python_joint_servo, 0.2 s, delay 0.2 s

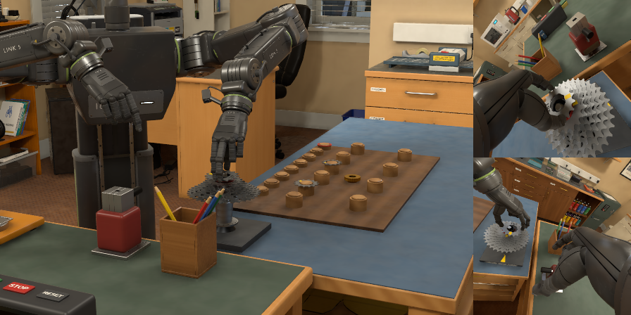R joints 98 43 -81 95 90 -64 37, 573 -91 247, -11 27 -96, 92 39 0, 48, tips 12 -2 105, 12 80 105, 5 37 62, -8 34 55, -18 32 50. L joints 112 31 -121 86 101 -39 17, 616 96 146, -1 1 -100, -81 59 2, 58, tips 14 -17 104, 17 -81 105, 3 -93 104, -9 -34 55, -18 -33 50. Torso joints 705. Base. Camera 1987 -366 557, -91 32 -26, 34 94 -1
right.servo_j([1.708, 0.743, -1.420, 1.652, 1.577, -1.109, 0.647])
right.gripper.move(0.048)
right.move_thumb(0.012, -0.002, 0.105)
right.move_index(0.012, 0.080, 0.105)
right.move_middle(0.005, 0.037, 0.062)
right.move_ring(-0.008, 0.034, 0.055)
right.move_little(-0.018, 0.032, 0.050)
left.servo_j([1.962, 0.547, -2.105, 1.506, 1.756, -0.674, 0.292])
left.gripper.move(0.058)
left.move_thumb(0.014, -0.017, 0.104)
left.move_index(0.017, -0.081, 0.105)
left.move_middle(0.003, -0.093, 0.104)
left.move_ring(-0.009, -0.034, 0.055)
left.move_little(-0.018, -0.033, 0.050)
torso.move(0.705)
base.move(0.000, 0.000, 0.000)

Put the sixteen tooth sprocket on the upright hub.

right.servo_j([1.707, 0.743, -1.420, 1.651, 1.577, -1.108, 0.646])
right.move_little(-0.017, 0.033, 0.049)
left.servo_j([1.962, 0.544, -2.104, 1.504, 1.756, -0.675, 0.294])
left.gripper.move(0.044)
left.move_thumb(0.017, -0.023, 0.105)
left.move_index(0.017, -0.083, 0.105)
left.move_middle(0.004, -0.093, 0.104)
left.move_ring(-0.009, -0.034, 0.056)
